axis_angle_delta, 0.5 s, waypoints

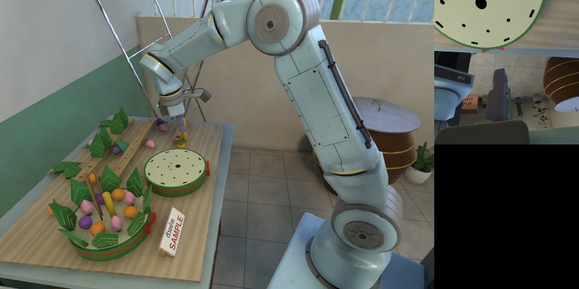R 565 -19 177, -14 -17 -98, 72 -69 1, 72. Base. Camera 121 448 547, 47 -68 -56, -82 -57 1

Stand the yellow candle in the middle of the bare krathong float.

position: 7.7 -9.5 -1.6; rotation: -0.14 0.07 0.99 30.1; gripper: 3.3
base: 0.0 0.0 0.0
